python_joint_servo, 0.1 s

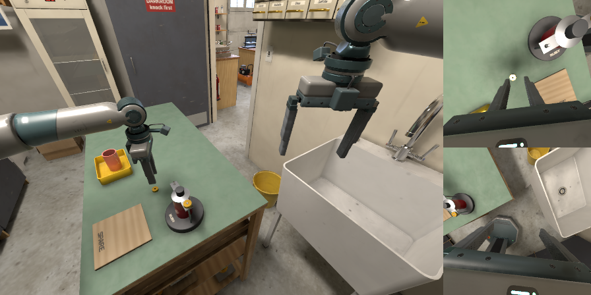R joints 120 42 -92 114 -62 97 -106, 488 -187 1180, 0 0 -100, 0 -100 0, 128. L joints 94 52 -94 108 -87 89 -17, 578 297 962, -1 0 -100, -96 -29 1, 40. Torso joints 696. Base. Camera 143 7 1436, 80 6 -60, 7 -100 0
right.servo_j([2.101, 0.727, -1.599, 1.997, -1.076, 1.697, -1.844])
right.gripper.move(0.128)
left.servo_j([1.644, 0.902, -1.638, 1.877, -1.522, 1.554, -0.299])
left.gripper.move(0.040)
torso.move(0.696)
base.move(0.000, 0.000, 0.000)

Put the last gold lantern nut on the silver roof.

right.servo_j([2.100, 0.728, -1.600, 1.999, -1.077, 1.696, -1.844])
left.servo_j([1.592, 0.915, -1.676, 1.836, -1.579, 1.481, -0.029])
torso.move(0.697)
